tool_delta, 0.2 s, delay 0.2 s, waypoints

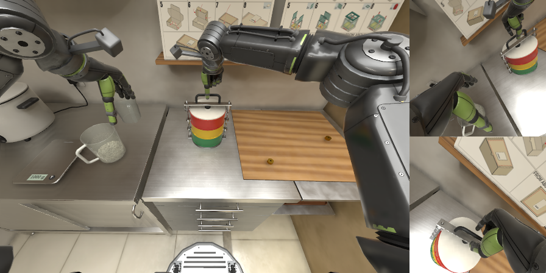R 13 285 516, 1 100 0, 3 0 100, 16, tips 15 25 124, 15 68 125, 7 43 74, -10 40 65, -22 39 59. L -223 223 328, 0 100 0, 0 0 -100, 96, tips 15 12 123, 21 -106 124, 4 -106 125, -13 -107 122, -28 -104 102. Base. Head 0 46. Camera 540, 0 72 69, 100 -1 0

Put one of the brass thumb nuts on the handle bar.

R500500464501501501501t500501500i500501501m500500499r500500500l500500500 L500500500500500500500 B500501500
